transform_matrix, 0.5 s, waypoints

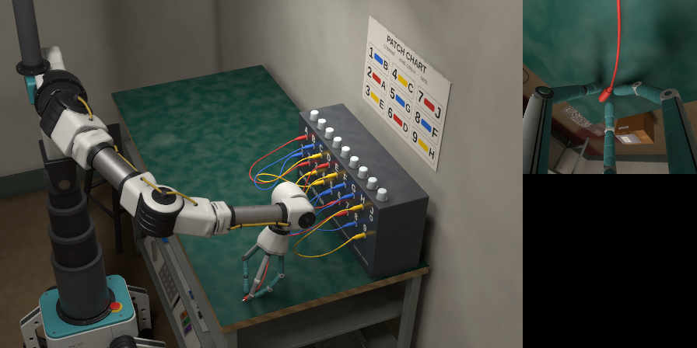R 407 -543 13, -40 -11 -91, 41 -91 -7, 23, tips 0 -20 199, 10 7 197, -18 10 199. Base. Camera -79 -1931 1489, 28 76 -59, 94 -35 0
matrix: 0.819 0.415 -0.396 0.407 0.406 -0.907 -0.110 -0.543 -0.405 -0.071 -0.912 0.013; gripper: 0.023; thumb: 0.000 -0.020 0.199; index: 0.010 0.007 0.197; middle: -0.018 0.010 0.199
base: 0.000 0.000 0.000

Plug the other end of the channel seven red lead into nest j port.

matrix: 0.818 0.415 -0.399 0.404 0.407 -0.907 -0.109 -0.543 -0.407 -0.073 -0.910 -0.003; gripper: 0.011; thumb: 0.000 -0.013 0.199; index: 0.009 0.005 0.199; middle: -0.010 0.006 0.199
